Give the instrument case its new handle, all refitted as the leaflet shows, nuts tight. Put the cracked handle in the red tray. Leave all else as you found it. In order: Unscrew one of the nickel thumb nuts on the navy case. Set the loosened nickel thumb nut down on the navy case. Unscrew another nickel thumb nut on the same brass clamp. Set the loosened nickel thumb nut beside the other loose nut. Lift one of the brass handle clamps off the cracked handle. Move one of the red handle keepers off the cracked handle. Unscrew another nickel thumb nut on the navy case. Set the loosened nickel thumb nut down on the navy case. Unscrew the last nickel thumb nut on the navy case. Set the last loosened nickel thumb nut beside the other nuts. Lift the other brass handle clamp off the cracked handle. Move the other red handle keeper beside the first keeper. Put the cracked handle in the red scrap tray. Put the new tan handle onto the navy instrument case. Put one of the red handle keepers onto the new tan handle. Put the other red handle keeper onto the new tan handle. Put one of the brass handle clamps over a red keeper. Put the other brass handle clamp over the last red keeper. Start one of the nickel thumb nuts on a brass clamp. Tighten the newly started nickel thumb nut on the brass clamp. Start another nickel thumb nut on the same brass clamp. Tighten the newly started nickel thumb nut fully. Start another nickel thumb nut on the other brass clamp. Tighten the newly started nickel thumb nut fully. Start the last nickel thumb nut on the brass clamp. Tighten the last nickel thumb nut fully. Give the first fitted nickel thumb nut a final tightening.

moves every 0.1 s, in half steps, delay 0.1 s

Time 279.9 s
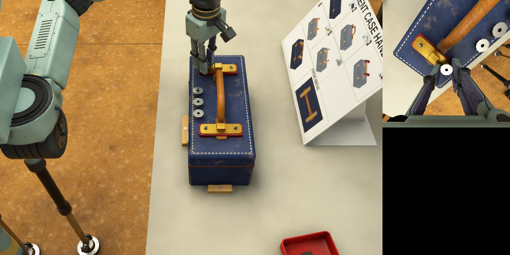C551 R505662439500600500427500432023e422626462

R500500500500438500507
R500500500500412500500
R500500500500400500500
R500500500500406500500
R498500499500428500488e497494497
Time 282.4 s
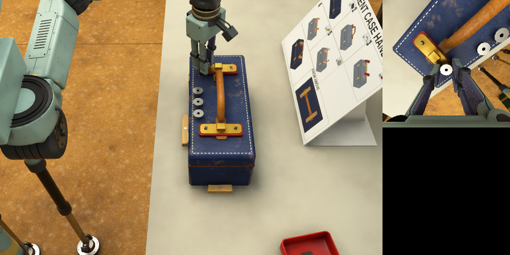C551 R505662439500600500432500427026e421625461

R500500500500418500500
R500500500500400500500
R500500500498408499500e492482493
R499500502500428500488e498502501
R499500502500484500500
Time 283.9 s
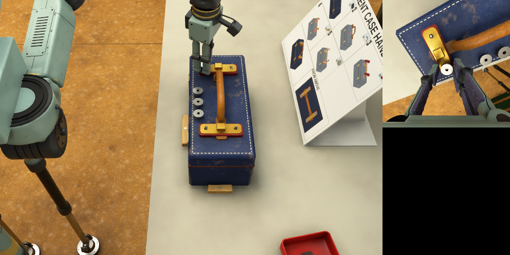C551 R505662439500600500468500405030e420621460

R500500500500430500488
R500500500500486500500
R500500500500542500500
R499500502500582500500
R500500500500602500500
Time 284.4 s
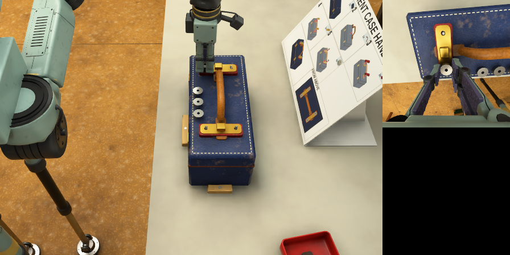C551 R505662439500600500484500401023e420621460

R500500500500596500494e503514505
R500500500500572500510
R499500502500516500507
R499500502500458500500e492476491
R500500500500416500500
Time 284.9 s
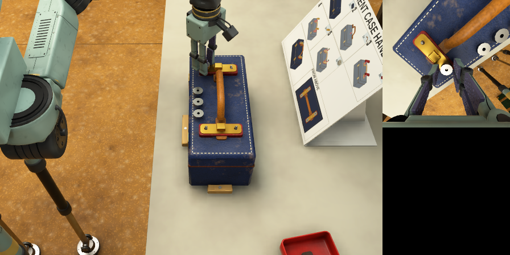C551 R505662439500600500438500422030e421625461

R498500499500400500500
R500500500500406500500e496496499
R500500500500430500488
R500500500500486500500
R500500500500544500500
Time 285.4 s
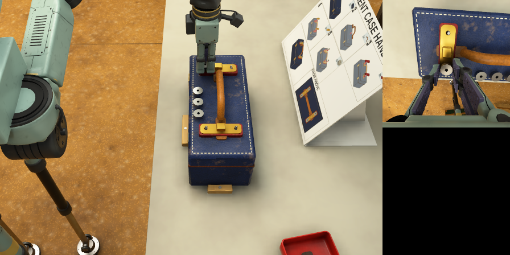C551 R505662439500600500506500400024e419619459

R499498502500584500500
R500498500500600500500
R500498500500592500494e507520506
R500498500500570500510e498498499
R499498502500516500507
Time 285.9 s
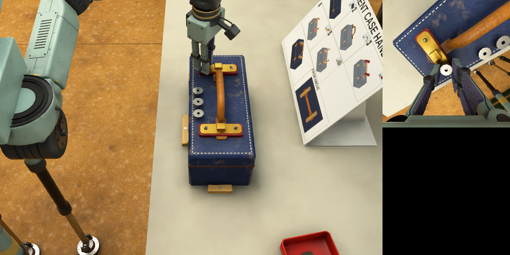C551 R505662439500600500437500422023e421625461

R499498502500458500500
R500502500500418500500
R500500500500400500500e490476491
R498500499500406500500e495490496
R500500500500430500488
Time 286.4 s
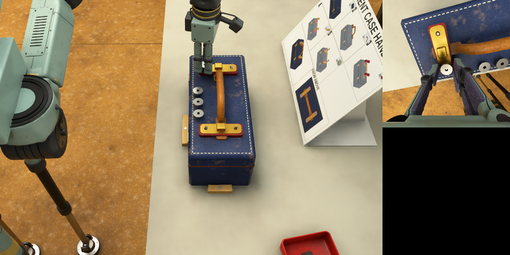C551 R505662439500600500486500401030e419620459

R500500500500486500500
R500500500500542500500
R499500502500584500500
R500500500500602500500
R500500500500596500494e506522508
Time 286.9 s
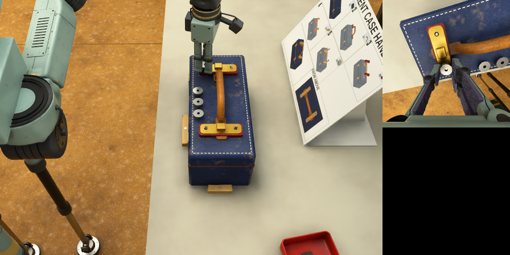C551 R505662439500600500466500406023e420622460

R500500500500578500500e500500500
R500500500500542500500
hold
R500500500500502500500
hold
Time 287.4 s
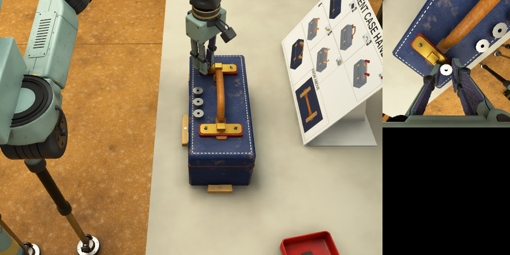C551 R505662439500600500427500431023e421624461

R500500500500496500510
R499500502500470500507
R499500502500440500500
R500500500500414500500
R500498500500402500500e492476491
R500498500500408500500e497492497
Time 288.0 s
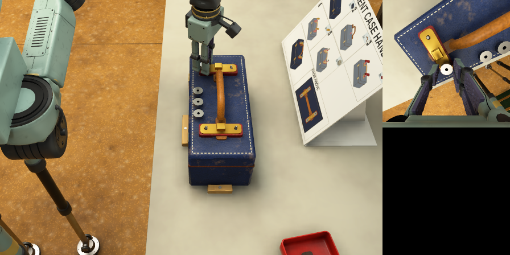C551 R505662439500600500459500409030e420620460

R500500500500430500488
R500500500500486500500
R500500500500544500500
R500500500500584500500
R500500500500600500500
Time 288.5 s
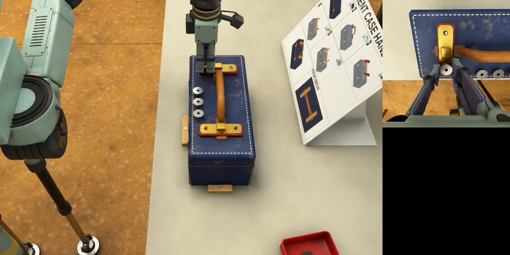C551 R505662439500600500491500400023e420620460

R500500500500594500494
R499500502500570500510e500500500
R499500502498514499507e488474492
R499500502500456500500
R500500500500416500500
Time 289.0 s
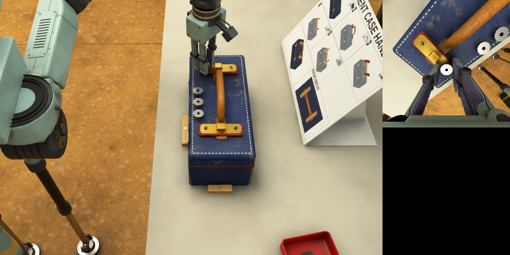C551 R505662439500600500434500425029e420623461

R501500498500402500500e492480491
R498500499500406500500e496496499
R499500502500430500480
R500500500500486500500
R500500500500542500500
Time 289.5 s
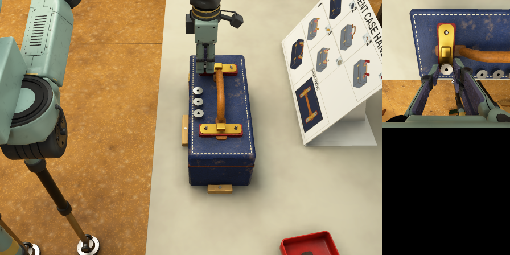C551 R505662439500600500504500400026e419619459

R500500500500584500500
R500500500500600500500
R500500500500594500500
R500498500500570500510e498500499
R499498502500516500508e490474491
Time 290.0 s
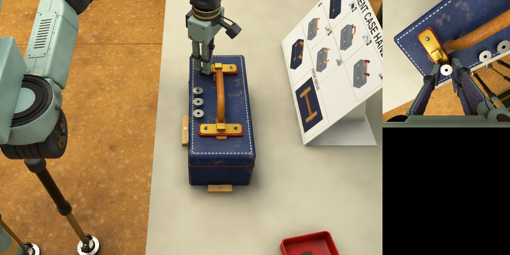C551 R505662439500600500443500418022e421626462

R499500502500458500500
R500502500500418500500
R500500500500400500500e493486496
R498498499500406500500
R500500500500430500480e495492496
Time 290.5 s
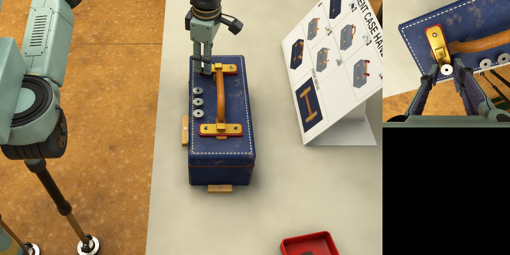C551 R505662439500600500477500403030e419619459

R500500500500486500500
R500500500500544500500
R499500502500584500500
R502500501500600500500
R500500500500592500500
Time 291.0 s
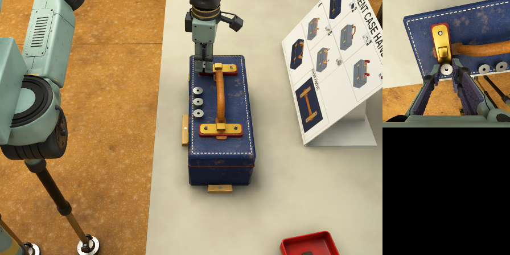C551 R505662439500600500474500403023e420622460

R500500500500574500510e498498499
R500500500500516500507
R499500502500458500500e487464488
R500500500500418500500
R498500499500400500500e493484494
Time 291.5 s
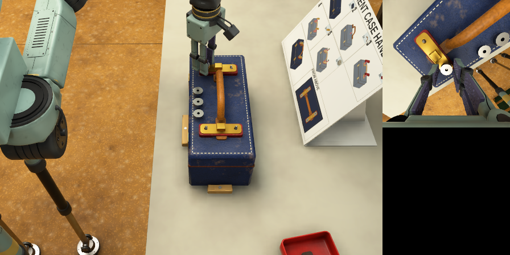C551 R505662439500600500443500418030e420621460

R498500499500406500500e498500499
R500500500498430499480
R500500500500486500500
R500500500500542500500
R500500500500582500500
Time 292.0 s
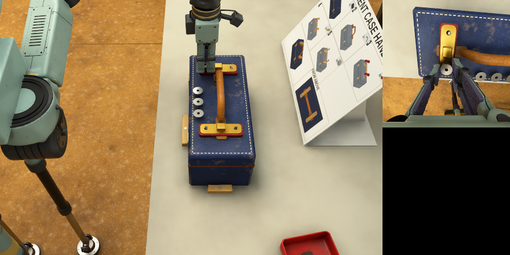C551 R505662439500600500503500400023e419619459

R498500501500602500500
R500500500500596500500
R500500500500570500510e507512504
R500500500500514500507
R498500501500458500500
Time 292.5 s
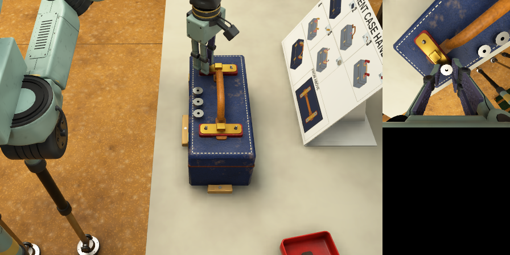C551 R505662439500600500433500425024e421626461

R500500500500418500500
R500500500500400500500e486456483
R500500500500408500500e492476491
R498500499500428500480e499504502
R500500500498482499500
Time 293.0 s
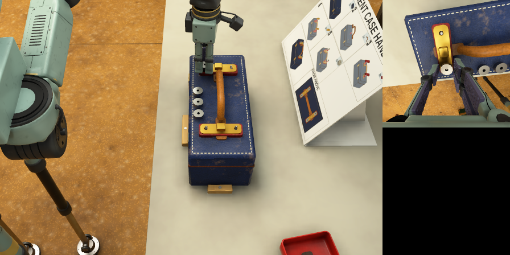C551 R505662439500600501493501400030e419618459

R502500501498538499500
R500500500500574500500
R498500501502588501500
R500500500500586500500e505512504
R500500500500570500500e499492498
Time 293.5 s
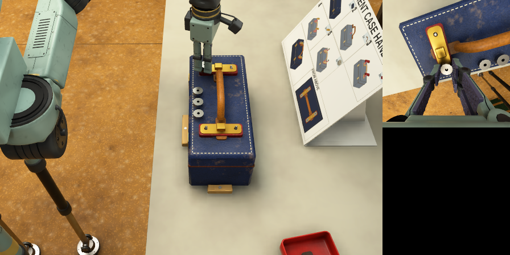C551 R505662439500600500462500407023e421625461

R500500500500540500500
hold
hold
R500500500500502500511
hold
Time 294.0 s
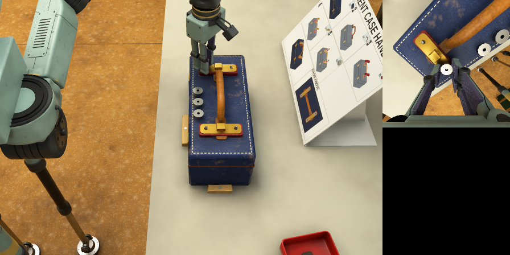C551 R505662439500600500435500424022e421624461

hold
hold
R500498500
R500492500
R501482498500498500500
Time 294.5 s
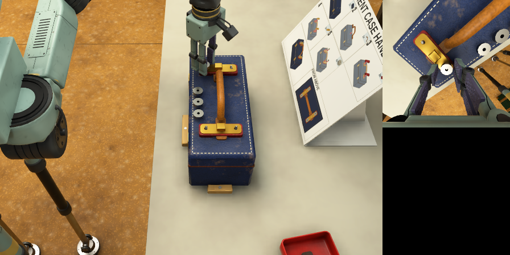C551 R505662439500600500434500424033e421624461

R499464496500490500500
R498450491500476500500
R496454484500448500500
R494468477500422500500e501478490
R492482470500404500500e507498498
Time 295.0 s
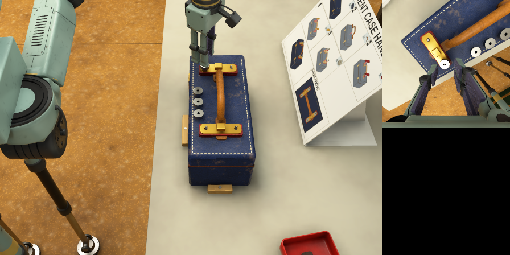C551 R505653437500600500451500413033e421617458

R491494466500398500500e506502500
R493498467500396500500e502498499
R491498466498390499500e506502500
R493500469498392499500e504498499
R493500467499392502500e505496497
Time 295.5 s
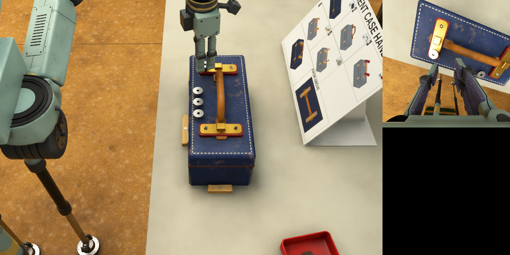C551 R503650428501600500541500409033e422617458

R491500466500394500500e509500498
R491506466500396500500e508506502
R494520473500408500500e503506503
R496536480498430499500e499508504
R497540489498458499500e494510505
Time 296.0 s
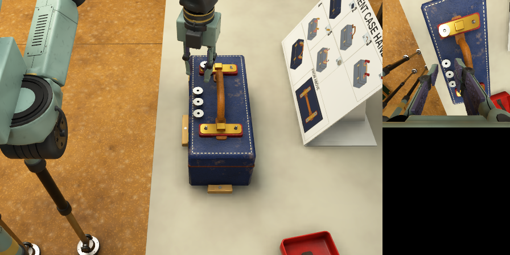C551 R501652420500600501598500479033e423617458

R499534496500482500500e496510505
R499520498499494502500
hold
hold
hold
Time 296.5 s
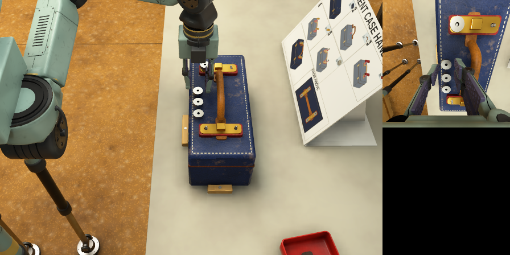C551 R500659418500600500600500500033e423619459

R499506502
R499514502
R499520502
R499520502
R500516500
R500510500
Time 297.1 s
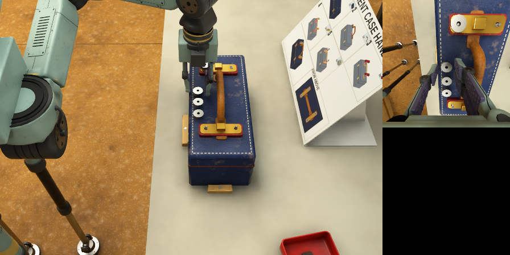C551 R500663418499600500600501499033e422620460

hold
hold
R500500500501500498483
hold
R500500500500500500500
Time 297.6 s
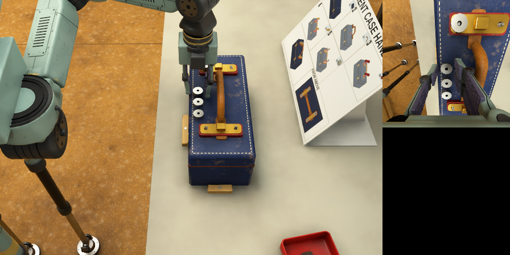C551 R500664418500600500600500499033e422621460

hold
hold
hold
hold
hold
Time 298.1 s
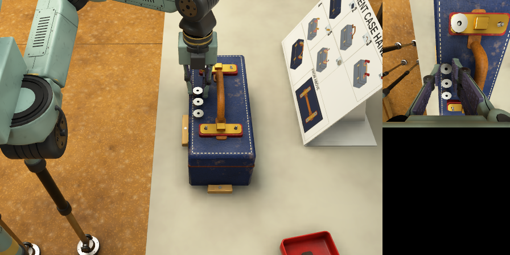C551 R500664418500600500600500499023e422621460

R500496500
R500488500
R503464503500496500500
R507442506500488500500e507478490
R518436516500472500500e518480489
R531442528500454500500e526484489
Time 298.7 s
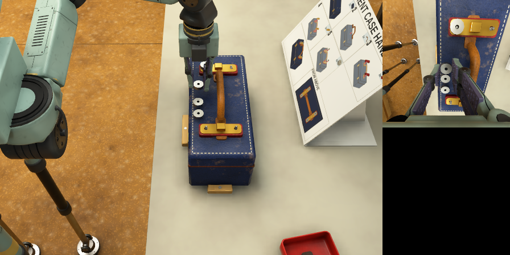C551 R501657419500600500600500503023e423618458

R546460541500434500500e533486489
R554478550500420500500e533486487
R559496553502412501500e534492490
R559506553502412501500e534494490
R551522547502424499500
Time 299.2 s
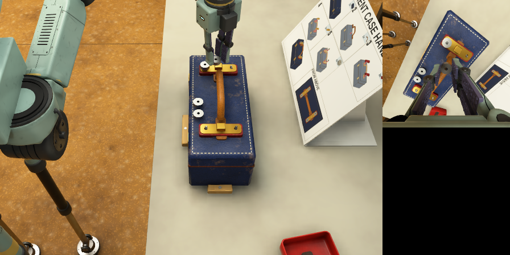C551 R513648430499600499579501561023e431615455

R541536537502438499500
R524542524501462498500
R512540510501482498500
R503524503
hold
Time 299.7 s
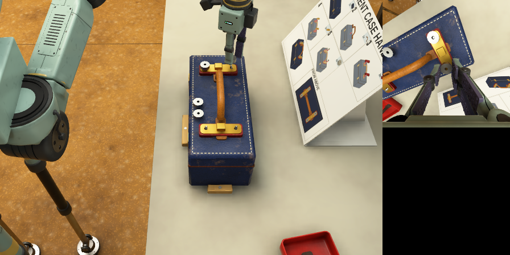C551 R522656438500600500543500590023e436615455

hold
hold
R500502500
R500506500
R500508500
R500510500
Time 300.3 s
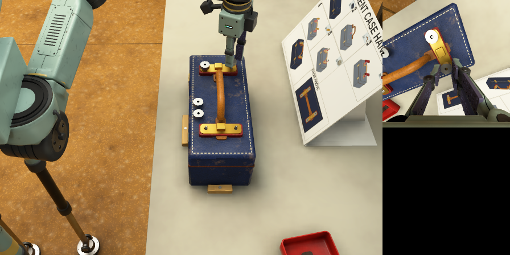C551 R522658438500600500543500590023e436616455

R500510500
R500510500
R500508500
hold
R500502500
hold
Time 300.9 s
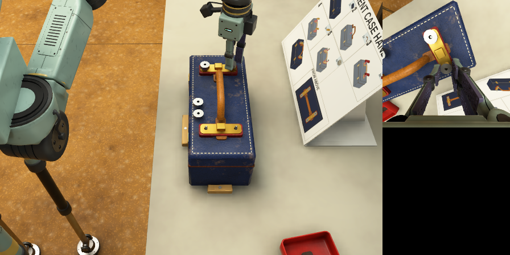C551 R522660439500600500543500590023e435617456

hold
R500502500500532500500
R500502500500568500500
R500502500500592500500
R500502500500606500500e511536512
R499502502500610500500
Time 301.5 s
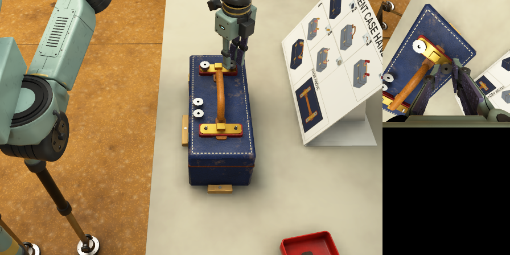C551 R522660439500600500582500557023e436620457

R499502502500612500500
R499502502500612500500e499504502
R499502502500612500500
R499502502500612500500e498498499
R499502502499612502500e498498499
